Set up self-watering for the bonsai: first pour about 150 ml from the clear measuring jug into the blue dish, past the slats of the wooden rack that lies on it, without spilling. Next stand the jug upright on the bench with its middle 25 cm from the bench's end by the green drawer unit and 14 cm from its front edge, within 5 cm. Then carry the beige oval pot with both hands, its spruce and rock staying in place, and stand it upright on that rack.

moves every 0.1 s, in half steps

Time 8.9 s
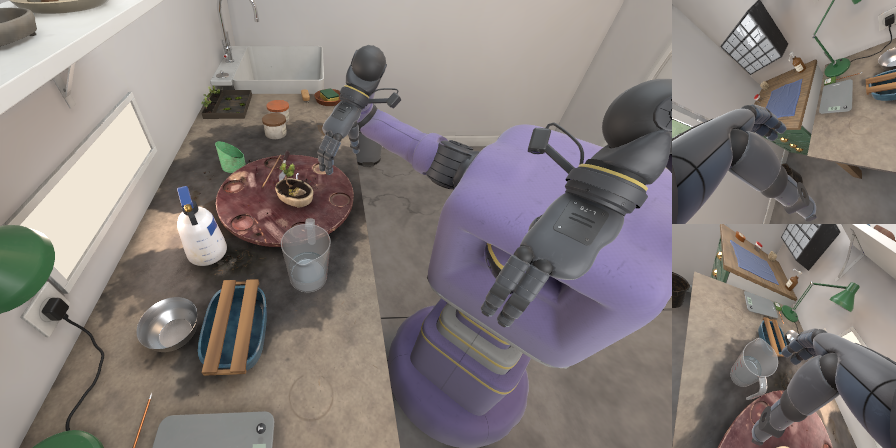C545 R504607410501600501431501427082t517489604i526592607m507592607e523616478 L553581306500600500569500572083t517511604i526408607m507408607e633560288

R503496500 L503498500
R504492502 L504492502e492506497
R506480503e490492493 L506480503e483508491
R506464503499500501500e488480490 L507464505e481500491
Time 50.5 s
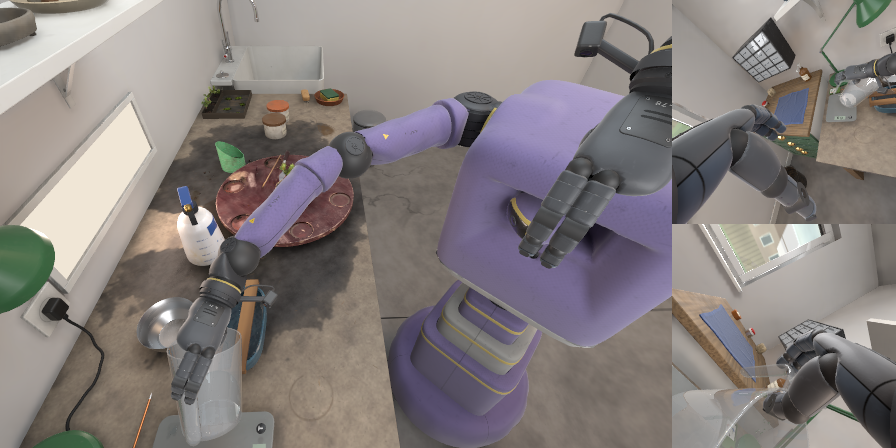C545 R447629295462573443503439421039t517513605i526567606m507567606e508592392 L553554306500600500569500573083t517511604i526408607m507408607e623552290

hold
hold
hold
hold
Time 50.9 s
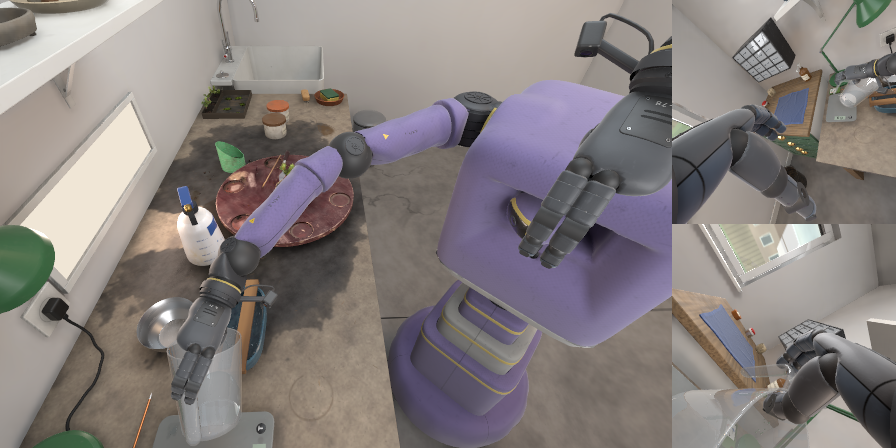C545 R447629295462573443503439421039t517513605i526567606m507567606e508592392 L553554306500600500569500573083t517511604i526408607m507408607e623552290

hold
hold
hold
hold
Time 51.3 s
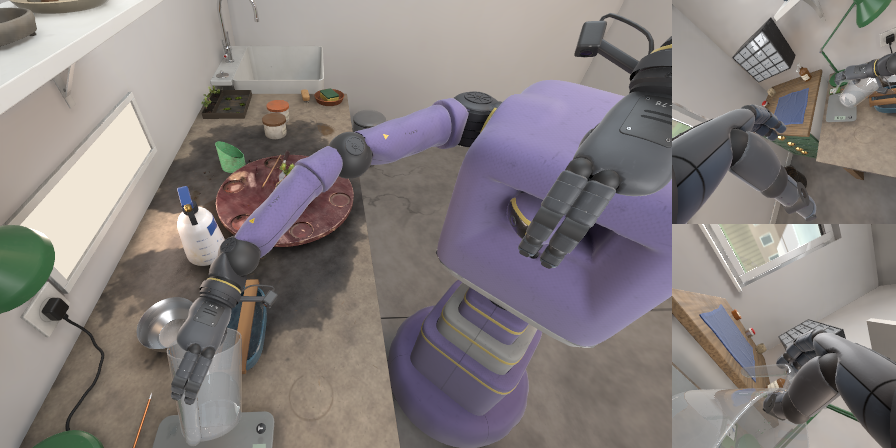C545 R447629295462573443503439421039t517513605i526567606m507567606e508592392 L553554306500600500569500573083t517511604i526408607m507408607e623552290

hold
hold
hold
hold
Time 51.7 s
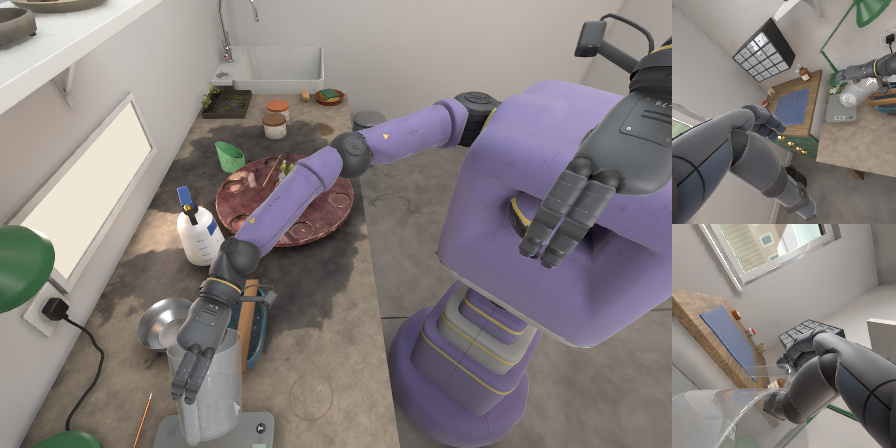C545 R447629295462573443503439421039t517513605i526567606m507567606e508592392 L553554306500600500569500573083t517511604i526408607m507408607e623552290

hold
hold
hold
hold
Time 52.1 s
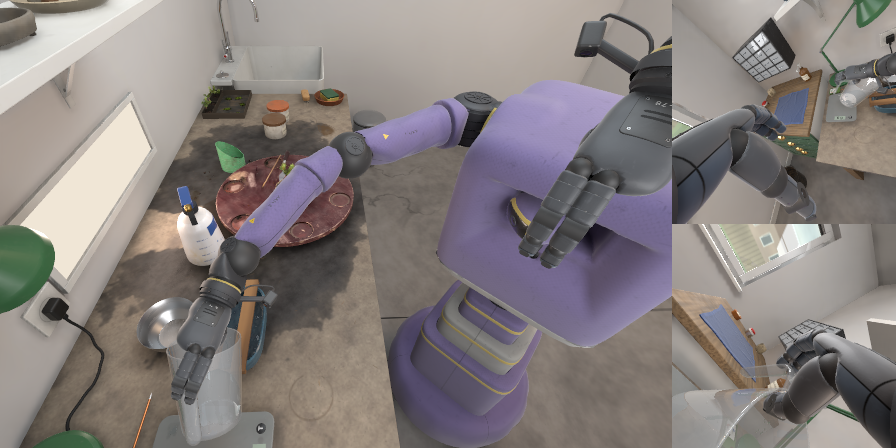C545 R447629295462573443503439421039t517513605i526567606m507567606e508592392 L553554306500600500569500573083t517511604i526408607m507408607e623552290

hold
hold
hold
hold
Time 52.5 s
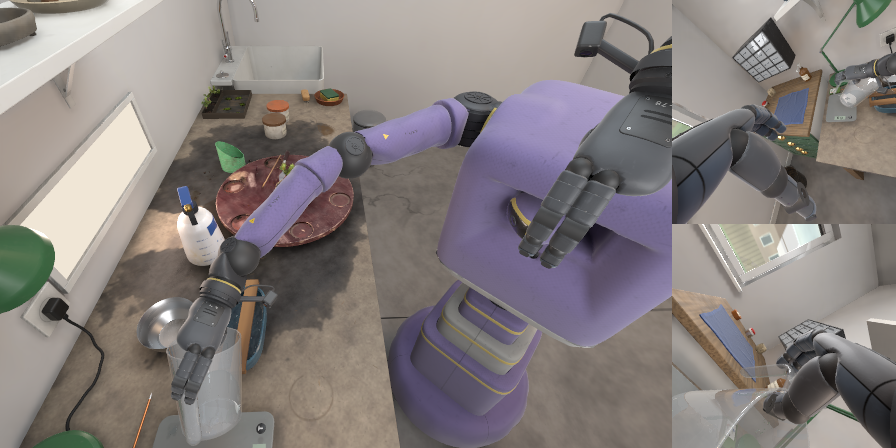C545 R447629295462573443503439421039t517513605i526567606m507567606e508592392 L553554306500600500569500573083t517511604i526408607m507408607e623552290

hold
hold
hold
hold
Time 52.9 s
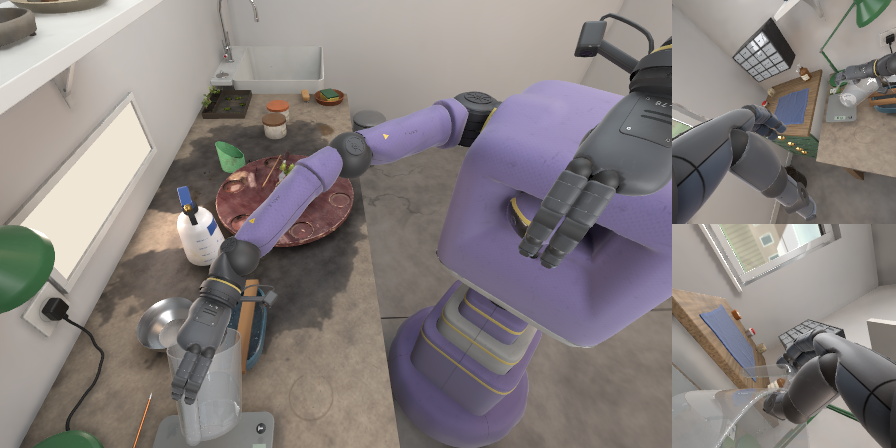C545 R447629295462573443503439421039t517513605i526567606m507567606e508592392 L553554306500600500569500573083t517511604i526408607m507408607e623552290

hold
hold
hold
hold
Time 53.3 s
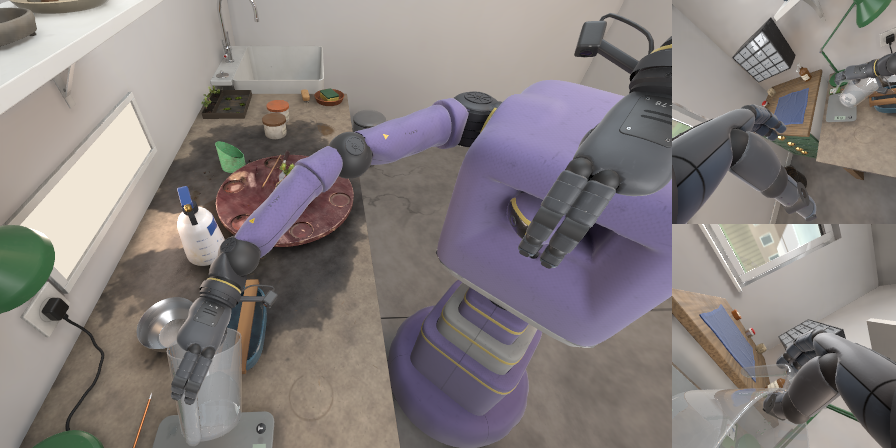C545 R447629295462573443503439421039t517513605i526567606m507567606e508592392 L553554306500600500569500573083t517511604i526408607m507408607e623552290

hold
hold
hold
hold
